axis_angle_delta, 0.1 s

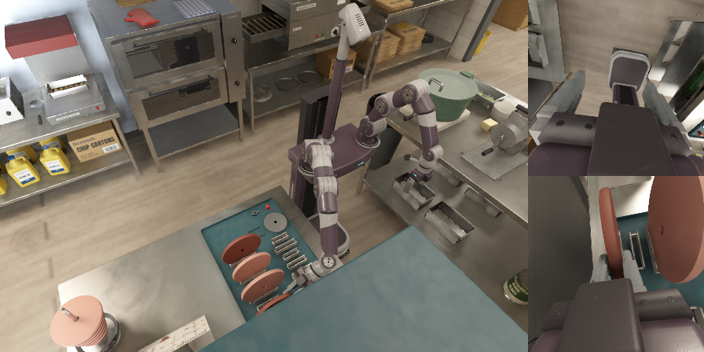R 505 -606 143, -2 -77 -64, -100 2 0, 24. L 397 186 229, 0 0 -100, 0 -100 0, 94. Base. Camera 868 -937 1398, -57 34 -75, 51 86 0

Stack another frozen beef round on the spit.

right position: 0.0 0.0 0.0; rotation: 0.59 0.73 -0.33 0.1; gripper: 0.0
left position: 0.0 0.0 0.0; rotation: -0.31 -0.95 0.00 0.1
base: 0.0 0.0 0.0
